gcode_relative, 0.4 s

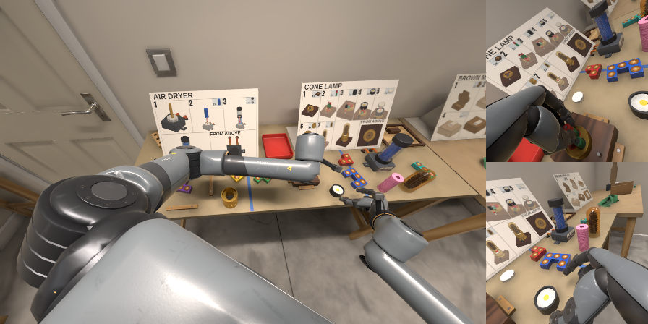R 534 -186 54, 42 57 -71, 74 -67 -10, 43, tips 17 6 123, 27 87 125, 6 44 75, -13 41 67. L 582 -9 77, 5 -3 -100, -100 7 -5, 4, tips 17 -36 123, 24 -58 124, 6 -56 124, -14 -43 57. Base. Head 28 52. Camera 116 36 587, 54 29 -79, 48 -88 0

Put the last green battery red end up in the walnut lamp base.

T1 G91 G1 X0.0 Y0.0 Z0.0 A0.0 B0.0 C0.0 S42.9
T2 G91 G1 X0.0 Y-0.1 Z-3.5 A0.0 B0.0 C0.0 S0.0
